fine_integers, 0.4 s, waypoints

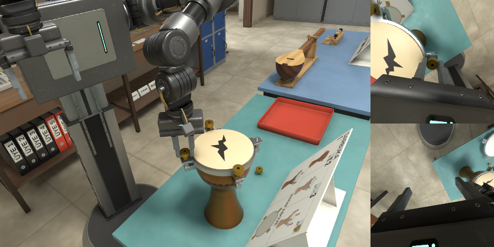R 360 -143 545, 0 0 -100, 0 100 0, 110. L 526 86 310, 0 0 -100, -60 -80 0, 27. Base. Camera 989 -207 780, -69 45 -57, 60 79 -10
35962,-14305,54537,2,31401,37,11000,52570,8611,31012,-29795,9928,60,2696,0,0,0

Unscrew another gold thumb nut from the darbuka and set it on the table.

35959,-14282,54517,0,31400,32,11000,52643,8681,31016,-30945,-5541,63,2095,2,0,1
